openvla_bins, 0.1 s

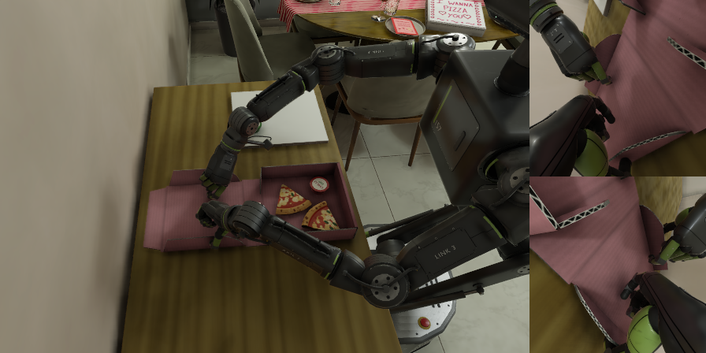R -163 19 1094, -60 35 72, -3 89 -45, 37, tips 15 12 112, 15 83 113, 6 44 74, -10 40 66, -22 40 59. L -147 148 973, -53 66 53, 26 72 -64, 36, tips 16 -12 112, 15 -82 113, 6 -43 75, -10 -40 66, -21 -39 60. Base. Camera 1683, 1 -62 -78

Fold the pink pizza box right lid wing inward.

128 127 127 129 127 129 101 128 128 128 128 128 128 128 128 128 128 128 128 128 128 128 128 131 131 126 129 131 95 128 128 128 128 128 128 128 128 128 128 128 128 128 128 128 128 128 128
